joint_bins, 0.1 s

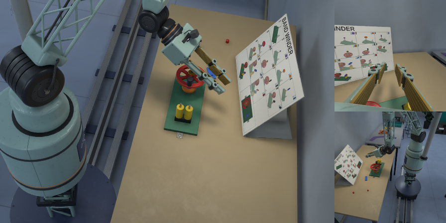R joints -39 42 144 -113 61 7, 641 142 187, 73 -45 -52, -52 -85 0, 40. Torso joints 157. Base. Camera 320 -822 1331, 8 59 -80, 100 -5 7

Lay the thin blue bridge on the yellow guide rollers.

128 128 128 128 128 128 58 128 133 151 122
